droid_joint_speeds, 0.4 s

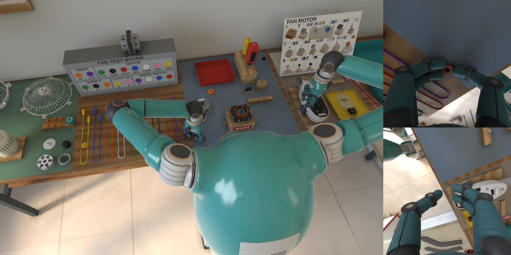R joints 81 110 -57 134 108 -83 66, 321 -348 203, 0 0 -100, 94 -33 0, 17, tips 0 -17 146, 12 17 147, -12 17 147. L joints 82 58 -84 128 -110 77 -49, 339 141 -1, 1 1 -100, -76 -65 -1, 12, tips 0 17 129, 12 -10 131, -12 -14 131. Torso joints 454. Base. Camera -254 233 1068, 52 -7 -85, -15 -99 -1

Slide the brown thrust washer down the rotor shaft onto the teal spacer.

[0.00, 0.00, 0.00, 0.00, 0.00, 0.00, 0.00, 0.86, 0.000, 0.000, 0.000, 0.000, 0.000, 0.000, 0.000, 0.000, 0.000, 0.08, 0.03, 0.07, 0.06, 0.12, 0.06, 0.02, 1.00, 0.000, 0.000, 0.000, 0.000, 0.000, 0.000, 0.000, 0.000, 0.000, 0.000, 0.000, 0.000, 0.000]
